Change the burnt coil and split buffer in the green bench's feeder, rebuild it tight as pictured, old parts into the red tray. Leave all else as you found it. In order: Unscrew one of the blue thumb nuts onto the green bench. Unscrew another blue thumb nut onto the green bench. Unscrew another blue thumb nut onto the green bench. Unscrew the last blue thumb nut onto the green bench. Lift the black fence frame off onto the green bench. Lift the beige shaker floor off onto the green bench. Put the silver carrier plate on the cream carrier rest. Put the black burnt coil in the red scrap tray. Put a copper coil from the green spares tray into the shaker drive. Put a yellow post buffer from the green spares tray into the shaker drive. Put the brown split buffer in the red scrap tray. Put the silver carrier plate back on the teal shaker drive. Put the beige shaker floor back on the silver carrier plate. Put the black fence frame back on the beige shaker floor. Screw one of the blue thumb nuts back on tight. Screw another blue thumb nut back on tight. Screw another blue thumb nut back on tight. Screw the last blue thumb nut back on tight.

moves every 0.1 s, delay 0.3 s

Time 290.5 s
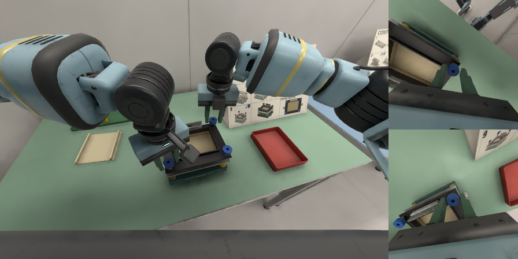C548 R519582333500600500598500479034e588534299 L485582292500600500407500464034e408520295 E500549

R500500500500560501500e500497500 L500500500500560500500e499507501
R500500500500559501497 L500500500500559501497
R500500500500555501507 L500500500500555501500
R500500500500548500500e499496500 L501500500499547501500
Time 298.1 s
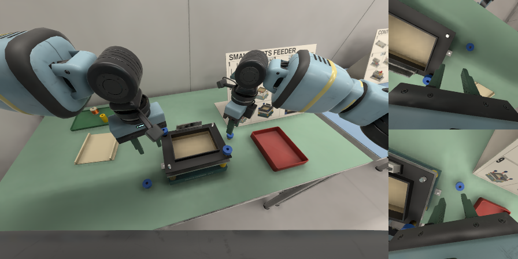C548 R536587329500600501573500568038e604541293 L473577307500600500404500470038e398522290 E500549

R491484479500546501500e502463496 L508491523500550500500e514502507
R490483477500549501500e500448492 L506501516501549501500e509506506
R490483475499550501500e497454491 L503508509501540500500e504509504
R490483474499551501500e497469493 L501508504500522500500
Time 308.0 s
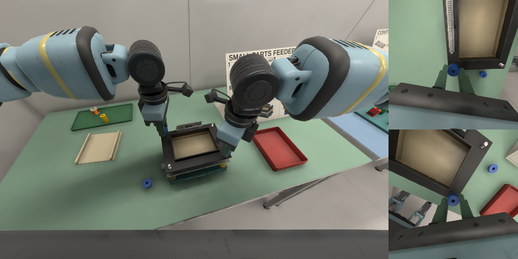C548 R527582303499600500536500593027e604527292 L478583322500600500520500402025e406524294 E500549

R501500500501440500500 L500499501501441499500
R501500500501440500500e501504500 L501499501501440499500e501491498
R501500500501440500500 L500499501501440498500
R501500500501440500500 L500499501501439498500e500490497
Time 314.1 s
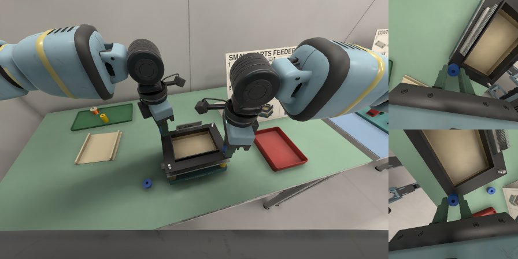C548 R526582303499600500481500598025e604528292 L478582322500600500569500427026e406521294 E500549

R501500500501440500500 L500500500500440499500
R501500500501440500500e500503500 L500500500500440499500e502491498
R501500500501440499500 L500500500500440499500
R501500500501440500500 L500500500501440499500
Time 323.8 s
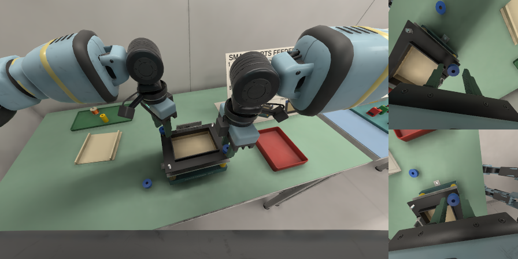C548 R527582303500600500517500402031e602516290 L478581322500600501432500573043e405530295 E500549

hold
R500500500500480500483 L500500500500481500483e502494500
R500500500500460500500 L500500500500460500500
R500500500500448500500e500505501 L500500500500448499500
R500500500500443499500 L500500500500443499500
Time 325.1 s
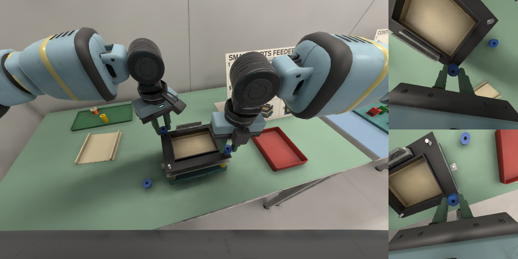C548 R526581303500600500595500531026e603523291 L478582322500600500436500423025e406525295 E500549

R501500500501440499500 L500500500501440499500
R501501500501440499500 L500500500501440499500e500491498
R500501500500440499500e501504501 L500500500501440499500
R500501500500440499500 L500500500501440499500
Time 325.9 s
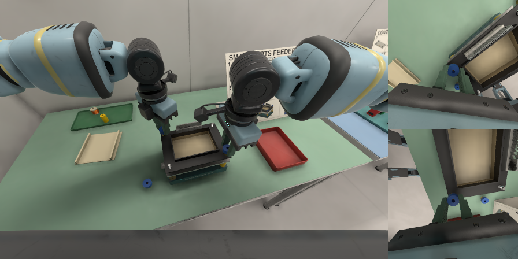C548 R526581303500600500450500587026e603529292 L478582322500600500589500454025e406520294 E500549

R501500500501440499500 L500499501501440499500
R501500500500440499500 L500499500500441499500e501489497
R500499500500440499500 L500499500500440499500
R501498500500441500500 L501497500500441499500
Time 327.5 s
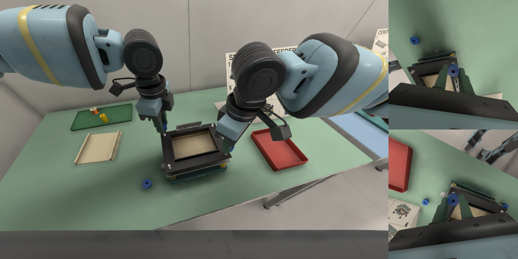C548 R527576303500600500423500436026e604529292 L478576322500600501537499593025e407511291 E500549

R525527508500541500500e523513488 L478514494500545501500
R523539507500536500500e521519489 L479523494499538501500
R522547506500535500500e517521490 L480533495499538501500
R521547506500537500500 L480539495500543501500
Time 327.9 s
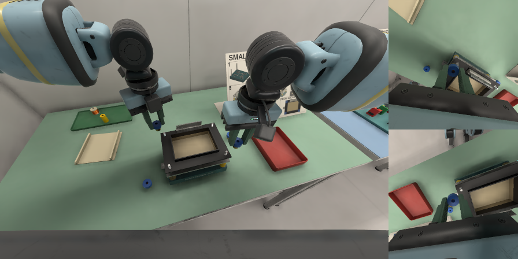C548 R535577306500600500400500504026e612530288 L472575320500600501592500540025e400516289 E500549

R516542505500542500500 L480543495500545501500
R510536503500545500500 L482543495500545500500
R505526501500536500500 L487536497500547500500e491517496
R502518500500523500514 L492527498500548501500
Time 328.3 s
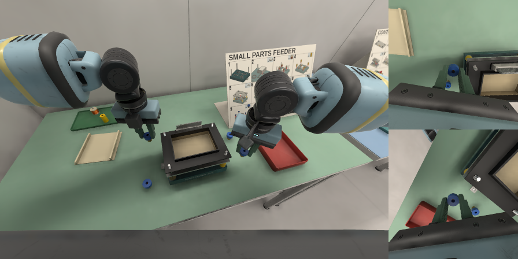C548 R544597308500600500417500555026e618539283 L463590318500600500598500481025e392526287 E500549

R500509500501512500511 L497518499500540501500
R500504500 L499512500500528501500
L500508501500514500500
L500506500500505500515
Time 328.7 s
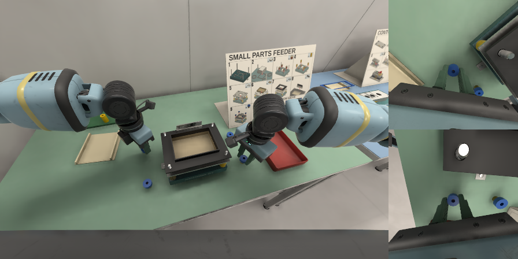C548 R546607309500600500450500587037e619544283 L458604317500600500564500423025e389533286 E500549

L500504500500501500511
hold
hold
hold
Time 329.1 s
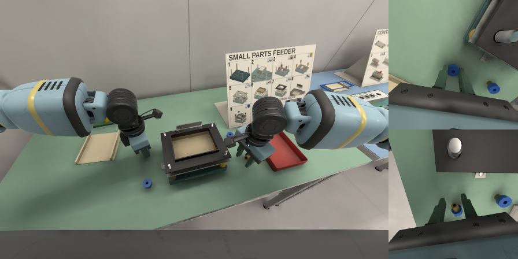C548 R546607309500600500452500588037e619544283 L458607317500600500548500412039e389534286 E500549

hold
R500491500
R500482500499499502505
R501478502493498512500
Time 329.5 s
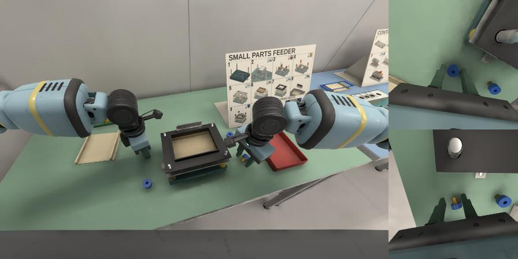C548 R546607309500600500452500588037e619544283 L458608317500600500548500412036e389535286 E500549

R503480503486496523500
R505485504478494535500
R505490504474493542500e517522480
R505499505478495535500
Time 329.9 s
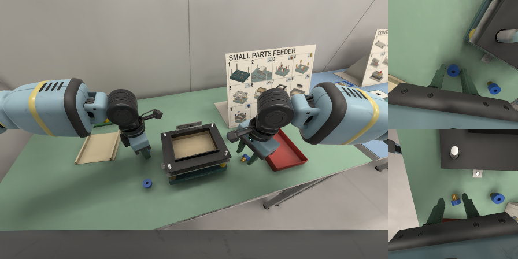C548 R546600309489599493450500586042e624544278 L458607317500600500548500412036e389535286 E500549

R504507505486497522500 L500500500
R502508502493499510500
R501505500498500503500
R500502499
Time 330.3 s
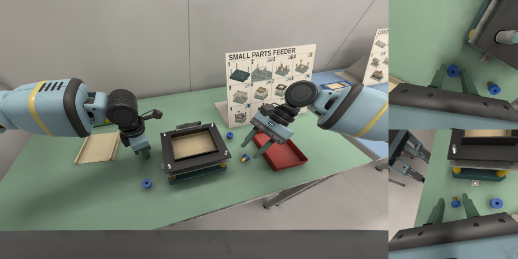C548 R548597311445574462443500582042e628552272 L458607317500600500548500412036e389534286 E500549

hold
hold
hold
R499511500499509500500
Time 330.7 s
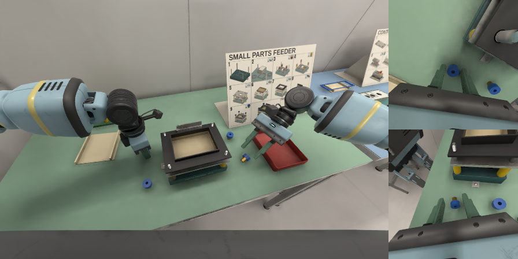C548 R549599311441570459442499582042e628553272 L458607317500600500548500412036e389534286 E500549

R497522499499516500500
R499525498500512500500
R500520500501505500460
R500512500500501500460
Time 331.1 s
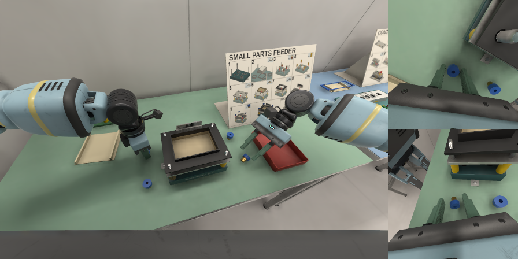C548 R548604311437569465452501588042e630555269 L458607316500600500548500412036e389534286 E500549

R500504501500500500466
R500501500
hold
hold
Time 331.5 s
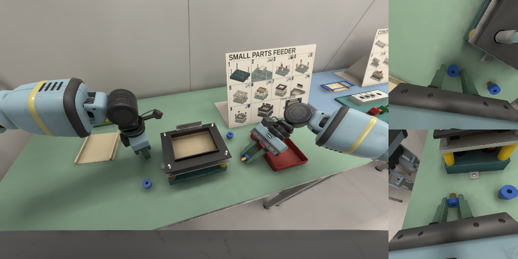C548 R548609311435569468456500590025e631557268 L458607317500600500548500412036e389534286 E500549

R500491500
R500482500500501499500e503489500
R498480502502511495500
R497484503503522490500
R498491503503528487500e512479487
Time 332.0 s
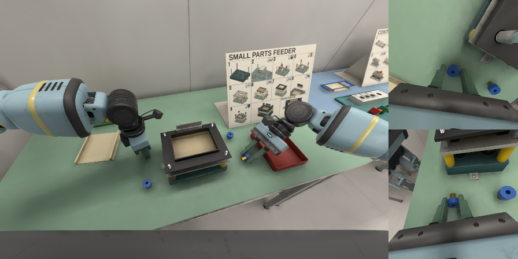C548 R548605311436570469457500590025e631555268 L458607316500600500548500412036e389534286 E500549

R500497504502530486500
R501500505501531486500
R502500504499532485500
R502500502497532485500
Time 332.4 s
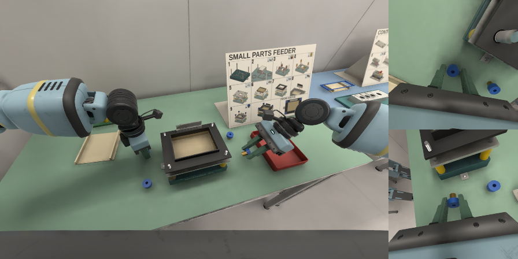C548 R547601312443582495493501600025e636547263 L458607317500600500548500412036e389534286 E500549

R503500502495533485500
R503500501492536485500e485488522
R502500499490539485500
R502500497486543485500
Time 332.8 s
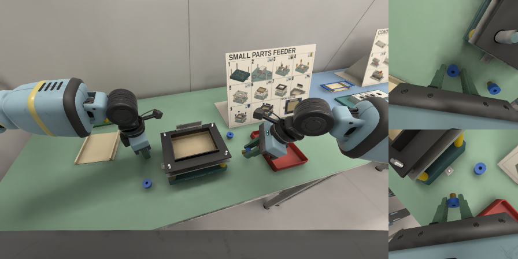C548 R548601314465593514539501592025e634544266 L458607316500600500548500412036e389534286 E500549

R502501495482546486500
R500500494479548489500e473494526
R499500493478548493500e478496519
R497500492477548497500e487502511
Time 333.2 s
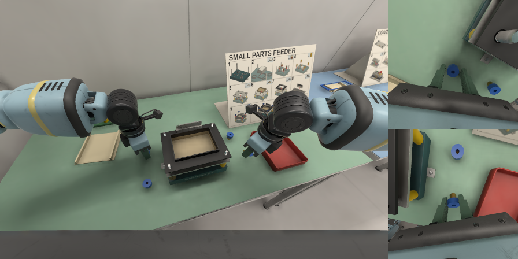C548 R549602312494600507586501551025e624540278 L458607317500600500548500412036e389534286 E500549

R495500492476548501500e495508504
R494503494479544504500e502510498
R493508496484536505500
R495513497490523505500
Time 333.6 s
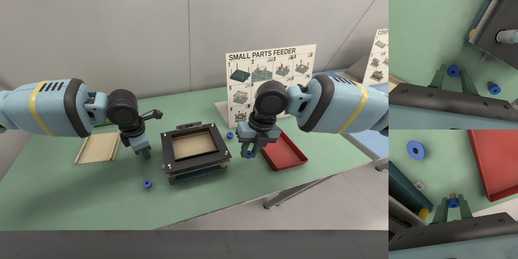C548 R548602309495597475598501481025e618540284 L458607317500600500548500412036e389534286 E500549

R497512499496510503500
R499511500
R500509500
R500505500500500500514
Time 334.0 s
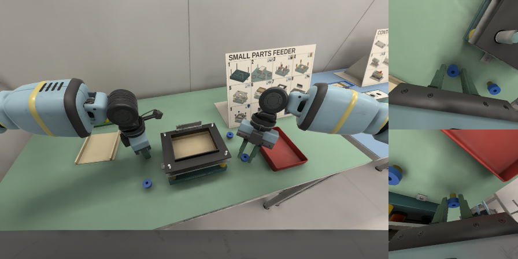C548 R546606308478591464585500447025e620545282 L458607317500600500548500412036e389535286 E500549

R500502500500500500511
hold
hold
hold
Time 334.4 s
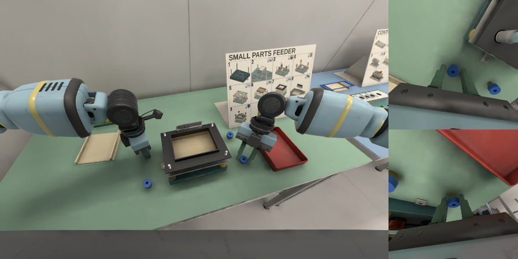C548 R546608308477591464585500447038e620547282 L458607317500600500548500412036e389534286 E500549

hold
R500485500 L500490500
R501472500500499500500 L501478499500500500503
R504468501501493499500 L506468497500501500500e501483499
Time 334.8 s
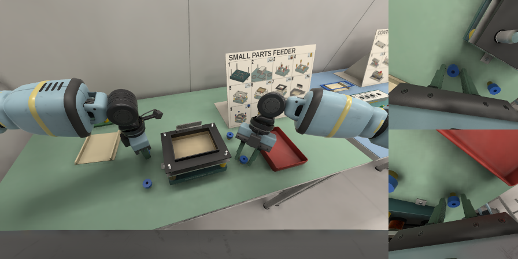C548 R546608308477591464585500447036e620547282 L458607317500600500548500412036e389534286 E500549

R508475502502484498500 L513463495500502500492e507478502
R510482503505469498500 L523458493500503500500
R511488504508456498500e489487509 L531457491500505500489
R512490504509450499500e491487507 L539465488500506500500
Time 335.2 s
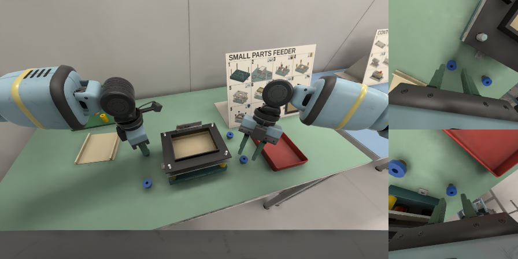C548 R548597308483591463590500457036e619541283 L461595315500600500547500412039e390528286 E500549

R512489505509449501500e494490504 L546474485500506500495
R512489506509448502500e499491500 L551482484499507500500
R511490507509448504500 L553488484500508500500
R510489507508449506500 L553491483500509500500
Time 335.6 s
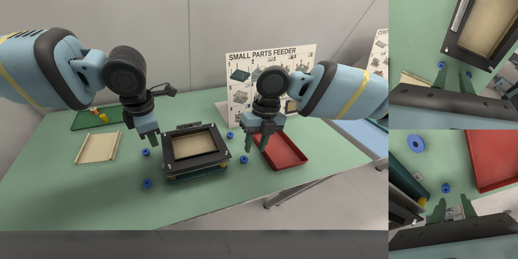C548 R553592310506596472597501525036e616537285 L477580310500600501540501408023e402519291 E500549

R510489507506449507500 L551493483500508500500e547492511
R509488506504448508500 L539502488500506500500e537495507
R508489506503449508500 L524510493e524502505
R506490505502451508500 L510510497500501499500
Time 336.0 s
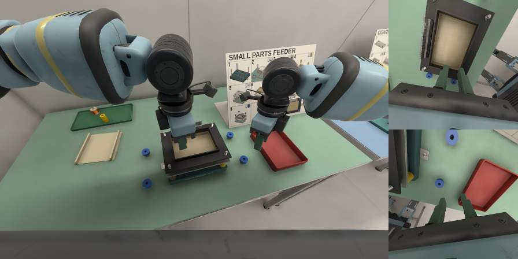C548 R557587313512599492552501585036e620535282 L499575303500600500528500404023e422515297 E500549

R505490504500456508500 L503504500500501499500
R504494501499473505500e509499491 L500502500
R502498500500490502500
hold
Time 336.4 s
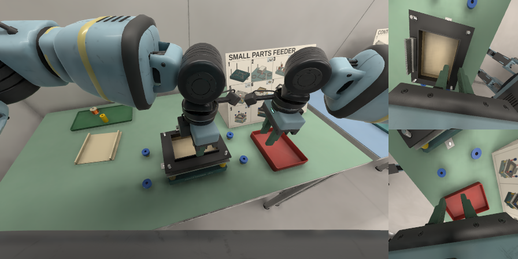C548 R560582315502600500483501599036e626535276 L506578301500600500525500403023e429516299 E500549

hold
L499509500
L499517499
L500521499
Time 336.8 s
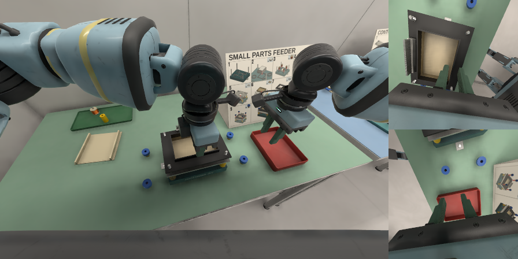C548 R560582315500600500474500597036e627535275 L506578301500600500525500403023e429516299 E500549

L500518500
L500511500
L500504500
hold
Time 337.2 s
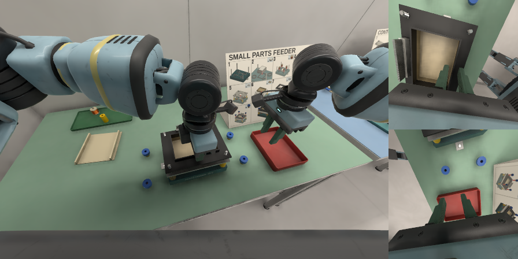C548 R560582315500600500475500597036e626535275 L505586301500600500525500403023e429520300 E500549

L500500500500500500477
hold
hold
hold
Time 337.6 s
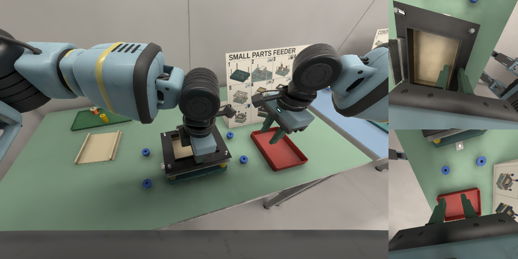C548 R560582315500600500475500597036e626535275 L505587301500600500525500403017e429521300 E500549

hold
hold
L500485500
L500471502
L497470514500502501500e498485496
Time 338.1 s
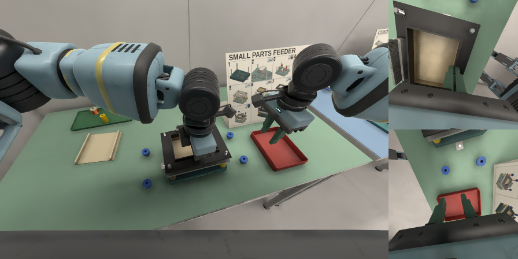C548 R560582315500600500475500597036e626535275 L505587301500600500525500403002e429521300 E500549

R500500500 L495480527500504501500e497492497
L492491541500505500500e497501500
R498500500500500500503 L491499550500506500500e500508502
R486498497 L490502553501507500500e503509503
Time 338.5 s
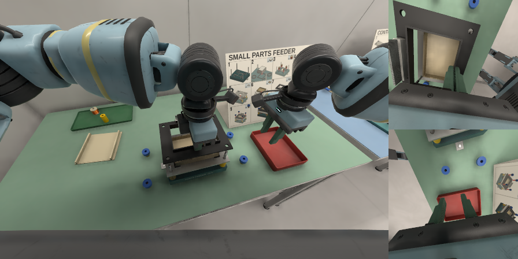C548 R560582316500600500475500597036e626535276 L504577307500600500522500402002e428517299 E500549

R471498493500500500491 L490504552501507500500e505510503
R458498489 L489509551501507500500e510514505
R451496487500500500494 L490514551501507500500e514514505
R448497486 L492525545501506501500e515517504
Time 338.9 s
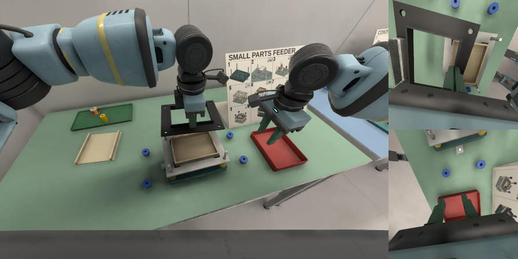C548 R554582314500600500475500597032e623534279 L501577328500600499513499401002e429521300 E500549

R447497486500500500496 L494535538501504501500e517523505
R447495486 L495542531502503500500e513526504
R447497486 L495546524501503500500e512528503
R448498486 L497543517501503500500e512525502
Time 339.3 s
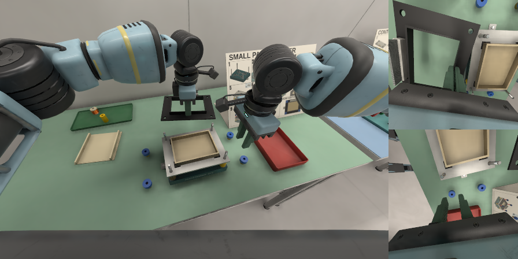C548 R533580308500600500475500597022e608532290 L497587348500600499504499400002e435528302 E500549

R451500487 L499537511e509521501
R464506490 L501527506e505515499
R478513494 L500520501501500500514e502510500
R491510498 L501509501501500500511
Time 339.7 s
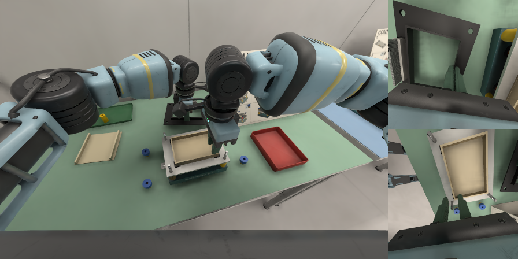C548 R511579302501600500475500597022e588529298 L496605355500600499500499400002e441539303 E500549

R498506499
hold
L500500499
hold
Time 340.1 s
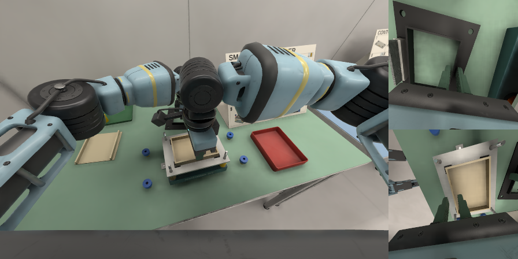C548 R505583301501600500475500597022e582531300 L496611356500600500500500400013e441542303 E500549

hold
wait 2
R500508500
R500517500500499501500
R500521500
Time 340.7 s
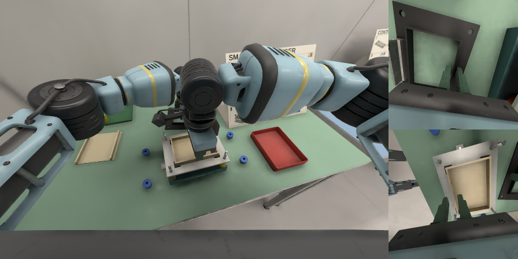C548 R505583301500600500475500597022e582531300 L496611356500600500500500400013e441542303 E500549

R500519500
R500511499
R500504499
R500500500
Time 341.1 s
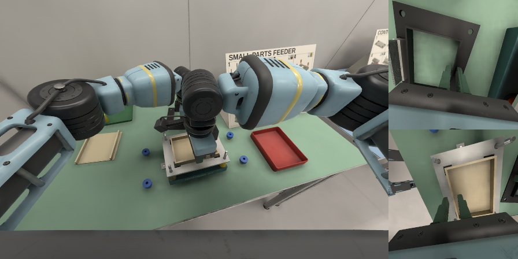C548 R505590301499600500474500597022e583536300 L496611356500600500500500400013e441542303 E500549

R500500500500500500478
hold
hold
hold
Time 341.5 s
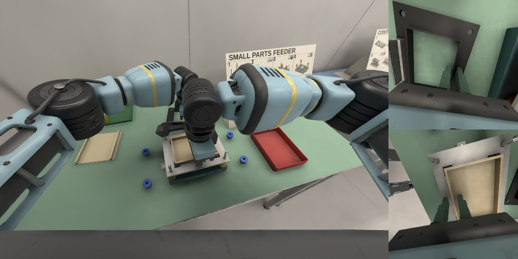C548 R505592301499600500474500597022e583537300 L496611356500600500500500400013e441542303 E500549

hold
hold
R500491500
R501480500
R505469501
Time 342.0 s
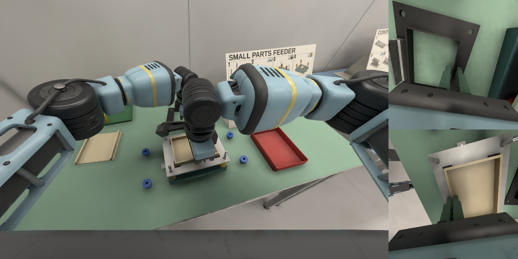C548 R505592301499600500474500597003e583537300 L496611356500600500500500400013e441542303 E500549

R513465502e513479495
R531475504e529484490
R548490507 L501498500
R556499508 L501488500
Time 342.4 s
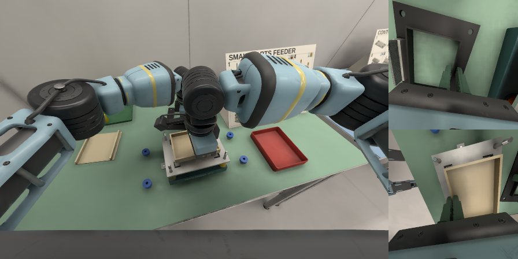C548 R506582301499600500474500597003e585530299 L496611356500600500500500400013e441542303 E500549

R557500508 L501476499500500500504
R556500507 L501469493500499500500
R556500507 L502469485500498500510
R556503508e544505467 L504470474500497500500
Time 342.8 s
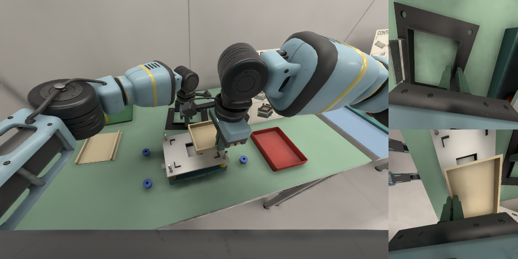C548 R526578304499600500474500597003e606531291 L496608356500600500500500400015e440540303 E500549

R556507508e539505465 L507471465500496500513e480477497
R555511508e535508465 L508477458500495500500e482478496
R555512508e530508465 L509482455499494500513
R555515507e528509464 L509489452499493500500
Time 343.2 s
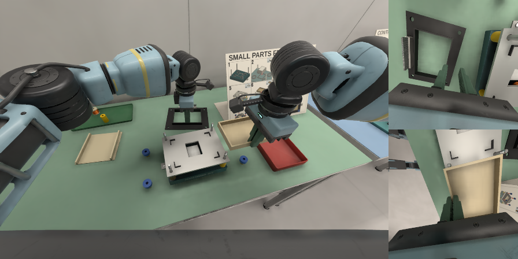C548 R550579307499600500474500596003e625534277 L497594348500600501504501400034e434531302 E500549

R555515508e524508465 L509492451499493500510
R554515508e520507467 L509494451499493500500
R554515507e515506471 L510495451499493500500
R554516507e514505471 L510497451499493500500
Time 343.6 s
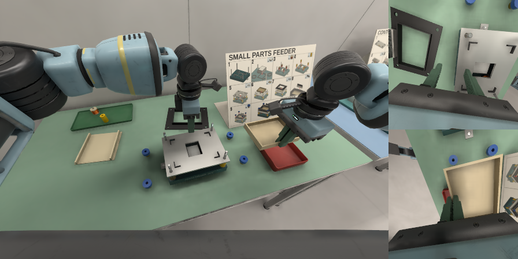C548 R574585310499600500474500596003e637537261 L501587328500600501513501401060e428524301 E500549

R555516507 L509499455499494500500
R555515508 L506506467499496500500
R554515508 L504512481
R553517508 L502511492
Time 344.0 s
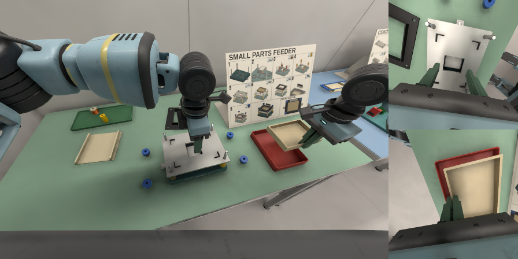C548 R597591314499600499474500596003e643540249 L504584307500600501523501403064e428520300 E500549

R551519507 L500505498
R540523505
R527527504 L500500500
R513524502
